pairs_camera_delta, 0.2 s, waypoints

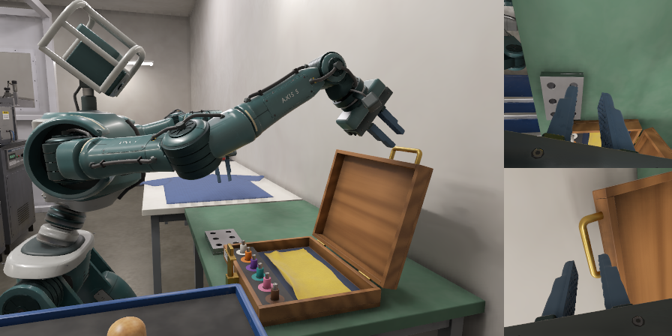R 301 -68 724, 76 57 31, -59 81 -6, 24. L -94 36 1158, 18 98 -7, 98 -17 12, 24. Base. Camera 387, 1 -99 -15

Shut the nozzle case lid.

R: position x=+19 y=+15 z=+5 rotation rx=-0.1 ry=-0.1 rz=+0.1 | L: position x=+1 y=+0 z=+0
